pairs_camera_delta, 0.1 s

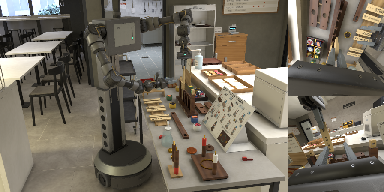R 232 -124 2055, 95 -22 22, 29 36 -89, 48. L 317 -227 2095, 3 94 34, -99 9 -14, 8. Base. Camera 855, -3 -94 -35

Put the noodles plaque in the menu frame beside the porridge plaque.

R: position x=+5 y=+3 z=+19 rotation rx=-2.1 ry=-3.2 rz=+8.8 | L: position x=+13 y=+25 z=+27 rotation rx=+0.2 ry=+1.5 rz=+0.5 grip=-8 | base forward=+0 left=+0 turn_left=+0.0
